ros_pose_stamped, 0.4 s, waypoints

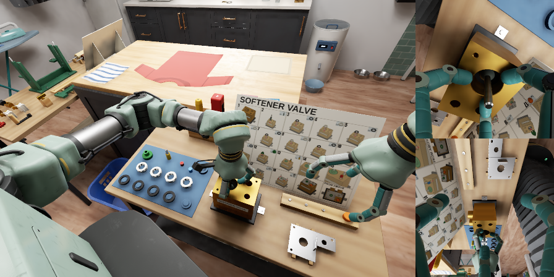R 515 -177 243, -8 26 -96, -97 20 14, 110, tips 0 -63 147, 55 31 147, -55 31 147. L 440 61 108, 0 0 -100, 22 98 0, 43, tips 0 32 133, 25 -12 133, -25 -13 132. Base. Camera 178 -125 651, 49 49 -72, 64 -76 -8
right_pose: {position: {x: 0.5154, y: -0.1768, z: 0.2426}, orientation: {x: -0.619, y: 0.773, z: 0.131, w: 0.050}}
right_gripper: {position: 0.1098}
right_thumb: {thumb_x: 0.0000, thumb_y: -0.0627, thumb_z: 0.1467}
right_index: {index_x: 0.0546, index_y: 0.0314, index_z: 0.1466}
right_middle: {middle_x: -0.0546, middle_y: 0.0314, middle_z: 0.1466}
left_pose: {position: {x: 0.4396, y: 0.0605, z: 0.1079}, orientation: {x: 0.110, y: 0.994, z: -0.002, w: 0.003}}
left_gripper: {position: 0.0432}
left_thumb: {thumb_x: 0.0000, thumb_y: 0.0324, thumb_z: 0.1328}
left_index: {index_x: 0.0253, index_y: -0.0120, index_z: 0.1326}
left_middle: {middle_x: -0.0252, middle_y: -0.0132, middle_z: 0.1323}
base: {forward: 0.0000, left: 0.0000, turn_left: 0.000}

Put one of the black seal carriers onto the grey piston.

right_pose: {position: {x: 0.5153, y: -0.1769, z: 0.2427}, orientation: {x: -0.619, y: 0.773, z: 0.131, w: 0.050}}
right_gripper: {position: 0.1097}
right_index: {index_x: 0.0548, index_y: 0.0313, index_z: 0.1465}
right_middle: {middle_x: -0.0548, middle_y: 0.0313, middle_z: 0.1465}
left_pose: {position: {x: 0.4389, y: 0.0621, z: 0.1372}, orientation: {x: 0.110, y: 0.994, z: -0.002, w: 0.003}}
left_gripper: {position: 0.0544}
left_thumb: {thumb_x: 0.0000, thumb_y: 0.0358, thumb_z: 0.1350}
left_index: {index_x: 0.0312, index_y: -0.0182, index_z: 0.1358}
left_middle: {middle_x: -0.0292, middle_y: -0.0162, middle_z: 0.1353}
base: {forward: -0.0001, left: 0.0000, turn_left: 0.000}
